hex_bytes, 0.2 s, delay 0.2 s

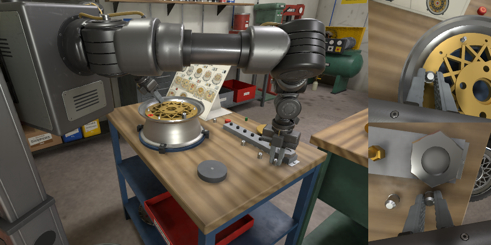R 321 459 648, 0 100 0, 80 0 -59, 16. L -114 338 960, 47 82 33, 58 0 -82, 16. Base. Camera 477, 0 43 90, 100 1 0

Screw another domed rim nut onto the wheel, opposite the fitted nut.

800800800800800800FFF801806806800800800B8A800800800
